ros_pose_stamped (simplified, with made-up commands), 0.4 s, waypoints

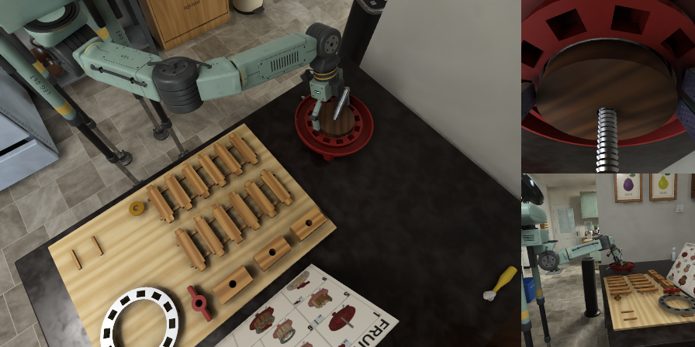R 758 465 825, 36 4 -93, -10 100 0, 120. Base. Camera 999 -46 1551, -30 28 -91, 67 74 0
pose: {position: {x: 0.7581, y: 0.4650, z: 0.8251}, orientation: {x: -0.049, y: 0.982, z: 0.009, w: 0.182}}
gripper: {position: 0.1200}
base: {forward: 0.0000, left: 0.0000, turn_left: 0.000}

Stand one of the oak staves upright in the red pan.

pose: {position: {x: 0.7346, y: 0.4227, z: 0.8566}, orientation: {x: -0.049, y: 0.982, z: 0.009, w: 0.182}}
base: {forward: -0.0001, left: -0.0001, turn_left: 0.000}
